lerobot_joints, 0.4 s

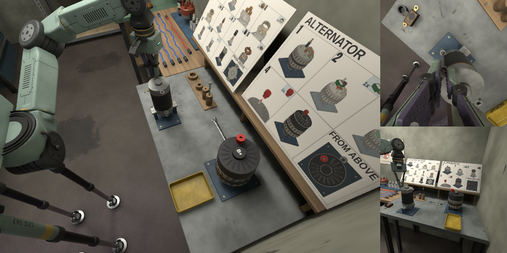R joints -81 110 67 101 65 107 106, 626 193 211, 1 0 -100, 71 -70 0, 6. Torso joints 583. Base. Camera 562 -398 679, 17 54 -82, 93 -35 -4
{"j1.pos": -81.0, "j2.pos": 109.7, "j3.pos": 66.8, "j4.pos": 101.2, "j5.pos": 65.1, "j6.pos": 107.0, "j7.pos": 106.3, "grip.pos": 5, "t1.pos": 582.7, "forward.pos": 0.0, "left.pos": 0.0, "turn_left.pos": 0.0}

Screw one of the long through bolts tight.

{"j1.pos": -80.2, "j2.pos": 107.9, "j3.pos": 65.7, "j4.pos": 101.3, "j5.pos": 66.3, "j6.pos": 108.6, "j7.pos": 144.2, "grip.pos": 14, "t1.pos": 583.6, "forward.pos": -0.1, "left.pos": 0.0, "turn_left.pos": 0.0}
